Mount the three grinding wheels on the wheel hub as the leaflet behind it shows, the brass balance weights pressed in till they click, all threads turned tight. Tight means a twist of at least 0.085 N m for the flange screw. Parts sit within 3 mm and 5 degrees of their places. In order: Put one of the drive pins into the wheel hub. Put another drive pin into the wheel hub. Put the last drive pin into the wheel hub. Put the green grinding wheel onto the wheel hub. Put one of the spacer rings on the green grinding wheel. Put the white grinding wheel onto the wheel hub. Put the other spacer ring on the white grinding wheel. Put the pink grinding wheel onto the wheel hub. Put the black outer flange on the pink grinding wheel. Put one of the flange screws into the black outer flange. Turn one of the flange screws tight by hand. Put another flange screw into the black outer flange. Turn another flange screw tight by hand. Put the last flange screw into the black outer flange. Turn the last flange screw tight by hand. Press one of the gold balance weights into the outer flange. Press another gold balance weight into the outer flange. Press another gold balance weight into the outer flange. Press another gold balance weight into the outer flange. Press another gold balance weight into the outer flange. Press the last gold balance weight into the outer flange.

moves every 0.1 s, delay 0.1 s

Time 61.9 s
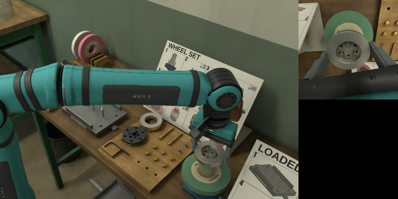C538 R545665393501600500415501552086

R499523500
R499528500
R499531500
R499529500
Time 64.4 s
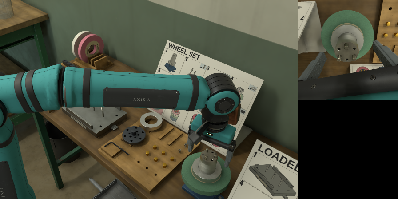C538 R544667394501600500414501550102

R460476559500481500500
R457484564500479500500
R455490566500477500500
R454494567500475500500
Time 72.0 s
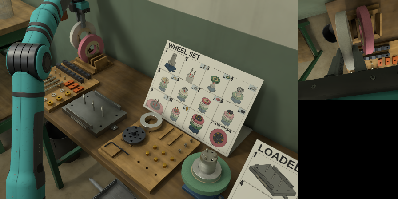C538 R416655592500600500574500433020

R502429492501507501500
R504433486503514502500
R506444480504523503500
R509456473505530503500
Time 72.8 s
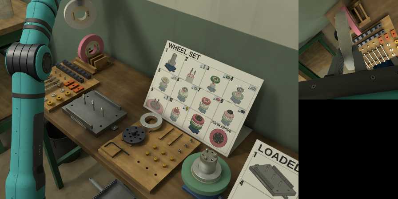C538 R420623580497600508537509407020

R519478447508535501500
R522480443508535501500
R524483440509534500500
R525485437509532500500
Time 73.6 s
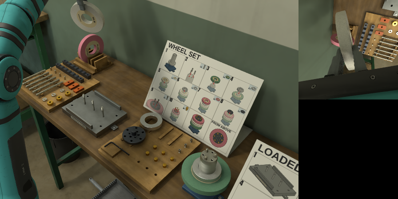C538 R434615544510596525466527410020

R532494431509526495500
R533495431508524494500
R534496431508523494500
R535497431507522493500
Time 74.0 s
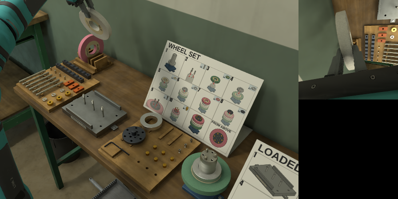C538 R445614523523593529444537426020

R535498431507521493500
R536499431507520492500
R536500432507519492500
R538501432507519491500
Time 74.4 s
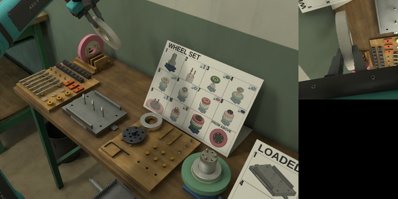C538 R455614504535589529432545442020

R538502433506518490500
R539503433506517490500
R539504434505516489500
R540505434505516489500
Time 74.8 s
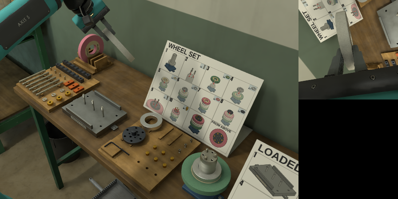C538 R469616480550582527427557462020

R540506434504516488500
R541507435504515487500
R541508436503515487500
R541509436503514487500
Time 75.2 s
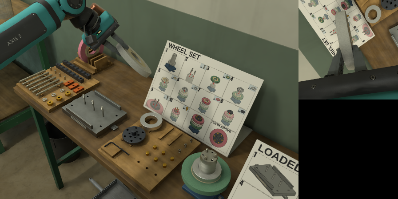C538 R482619460564574520429567478020

R541510437503514486500
R542511438502513486500
R542512440501513485500
R542513442501513485500
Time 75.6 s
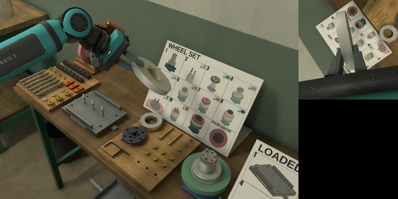C538 R494622443575565513436576490020

R541515443501513484500
R540516444500513484500
R540517446499512484500
R539519450499512484500
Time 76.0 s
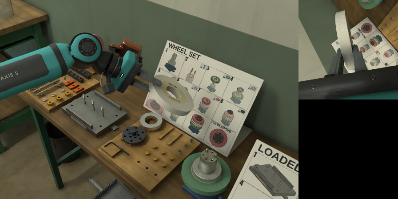C538 R509628422586551501449586500020

R538521454498511483500
R537524457498512482500
R537527459497512481500
R535531462496513480500
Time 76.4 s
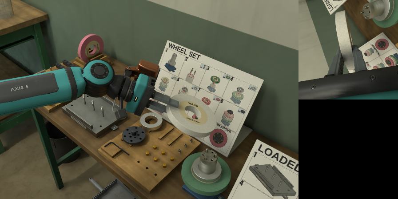C538 R520635409592537490464593504020

R531536469495513479500
R527538478494513478500
R520536487494510480500
R513532495495508484500
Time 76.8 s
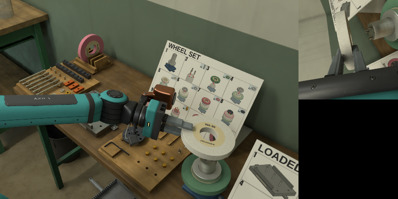C538 R531648398595513473488599504020

R507526499496505489500
R502522500
R501513500
hold
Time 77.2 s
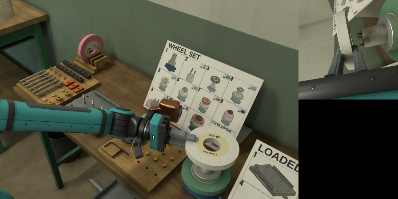C538 R534657397594501467499600501020

R499500499
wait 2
R499497500
R499498500
R498499500
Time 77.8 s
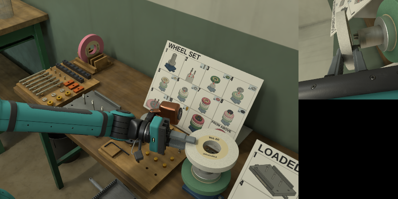C538 R534659397594501467499600500020

R497501500
R496503500
R497504500
R498504500
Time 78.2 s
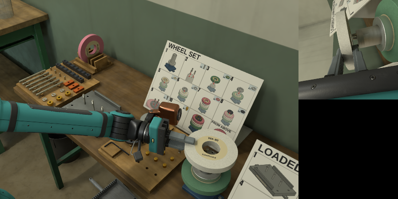C538 R534660397594501467499600500020

R499504499
R499504499
R499505499499500497500
R499505499
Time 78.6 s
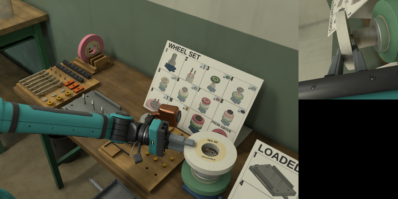C538 R534662397594501467499600500020

R499505500
R499504500
R499505499
R499505499
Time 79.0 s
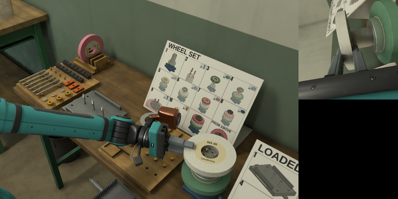C538 R534664397594500467500600500020

R499505499
R498504500
R498503500
hold
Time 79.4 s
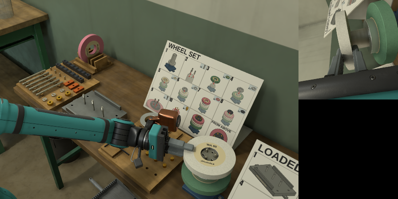C538 R533667397594500467500600500020

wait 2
R499497499
hold
R499500499
R499507499
R499515500
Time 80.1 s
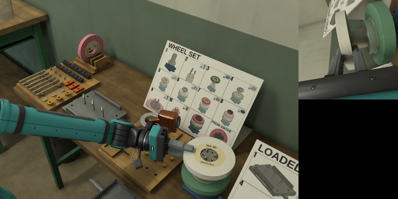C538 R533668397594500467500600500020

R499521500
R499521500
R499516499
R499509499
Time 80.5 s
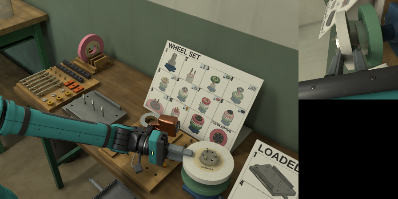C538 R533674397594500467500600500020

hold
hold
hold
hold
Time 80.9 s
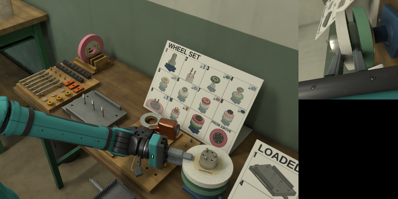C538 R534677397594500467500600500020

hold
R498497500
R497497500
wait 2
R498498500500500500510
R498498500500500500505
hold
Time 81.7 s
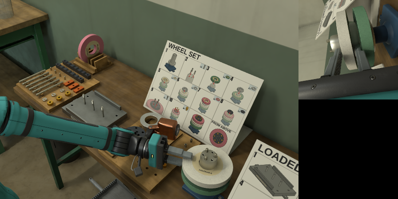C538 R533677397594500467500600500030

R499500500
hold
hold
R495499500
R488499503
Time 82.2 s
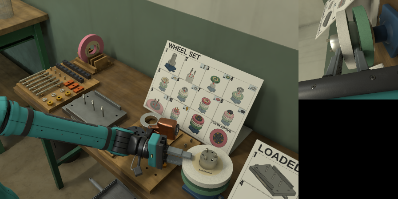C538 R533677398594500467500600500025

R479499506
R471499509
R471493511501499503500
R478482513504498510500
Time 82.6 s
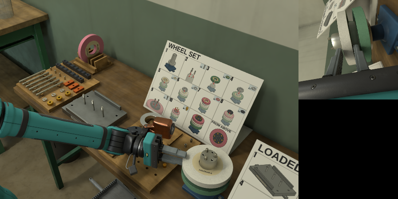C538 R528677399594500467500600500025

R486473518506497518500
R490472526508495525500
R490476535509493530540
R489484540509490532540
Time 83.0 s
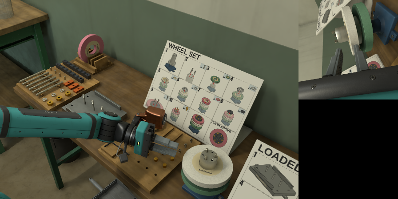C538 R522671404594516469485599504025

R488490542509487533540
R487495542507484533540
R487498542506480533531
R487501541504476532500
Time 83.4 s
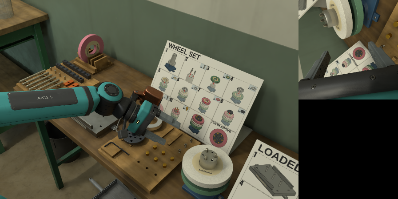C538 R519667417585550482451587509094

R487502539502473531500
R487503537499470530500
R486503536497467529500
R486504535494464528500
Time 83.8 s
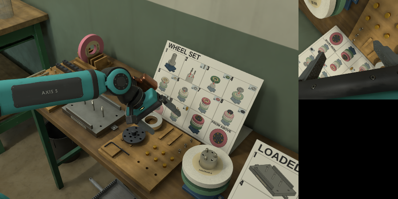C538 R514668430565576504424565493104

R485504533492462526500
R486505531490461524500
R486506529488461522500
R486507527486460520500
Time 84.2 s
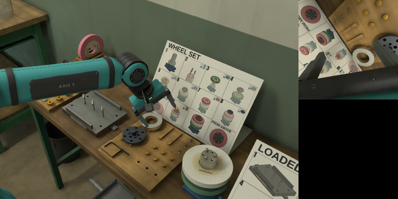C538 R510669441536592517419540456104

R487508527484460517500
R487510527483459515500
R488515529484459512500
R488521532485458509500
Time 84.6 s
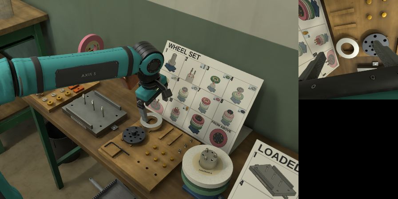C538 R506671450511599512442516420104

R489533532489459505500
R490544530494462502500
R493546521497472501500
R496538512499483500500
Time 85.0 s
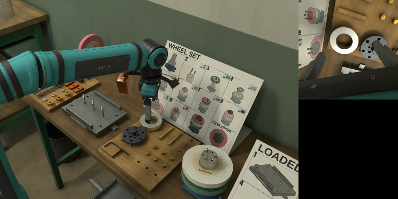C538 R503680461501600501483501401104

R498524504
hold
hold
hold
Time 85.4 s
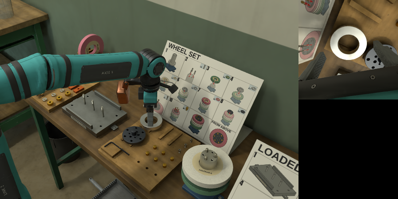C538 R502690464500600500498500400104

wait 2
R500504499
R500509499
R501514499
R501517499
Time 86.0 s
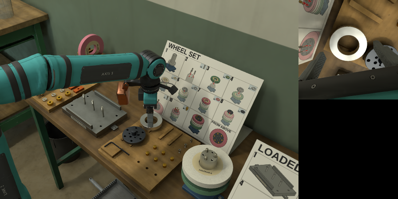C538 R502691464500600500498500400104

R500516499
R500514499
hold
hold
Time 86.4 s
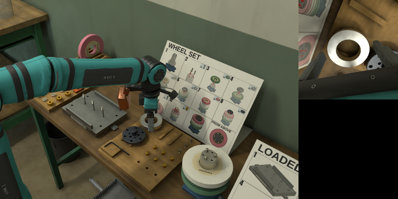C538 R503697464500600500498500400104

hold
hold
R499499500500500500460
R499499500500500500460
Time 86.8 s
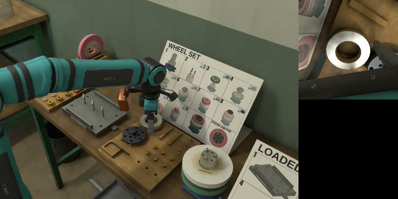C538 R503698464500600500498500400104

R499499500500500500460
R499499499500500500490
R499498499500500500490
R499493499500500500490
R499484499
R500468498500501500500
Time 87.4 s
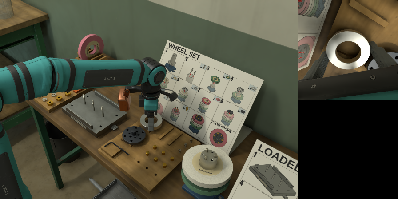C538 R503698464500600500498500400087

R502453494500502500500
R506440488501503500500
R511434480501504500500
R517435470500504500500
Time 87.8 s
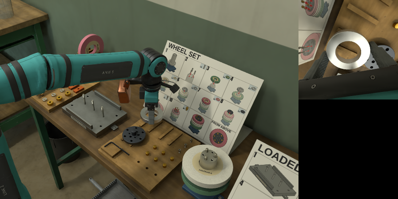C538 R503686462500600500496500400087

R522441460500505500500
R528451451499505500500
R532460445500506500500
R535470440499506500500
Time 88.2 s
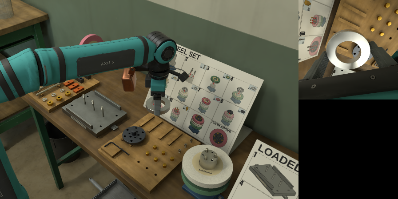C538 R510667451500600501491501400087

R537479437499506500500
R538486435499506499500
R538491434499506499500
R538495433499506499500
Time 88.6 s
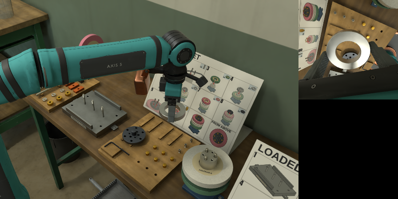C538 R522659432499600501485501401087

R538497433499505500500
R538499433499505500500
R538500435499504500500
R534500440499504499500
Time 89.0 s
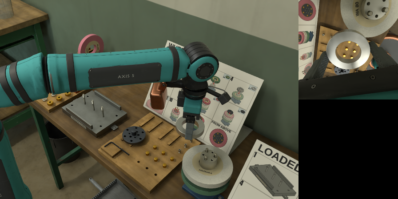C538 R532658414499600501480501402087

R529500449
R519505466
R510508482
R503508493
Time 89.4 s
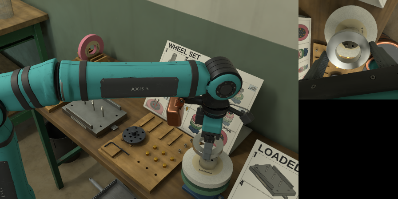C538 R544658394500600501476500403087

R500504498500500500500
hold
hold
hold
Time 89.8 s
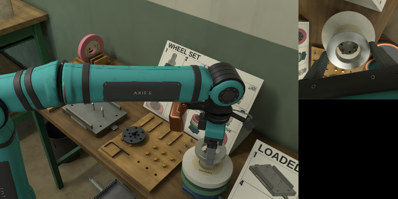C538 R545661393500600500476500403087

hold
R498502499
R498506499499500499500
R498510500
R498512500
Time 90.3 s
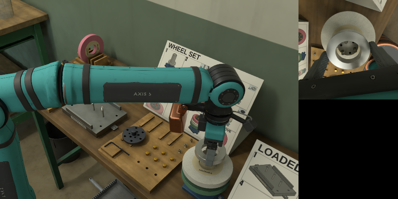C538 R545662393500600500476500403087

R499513500
R499515499
R499518499
R498522500
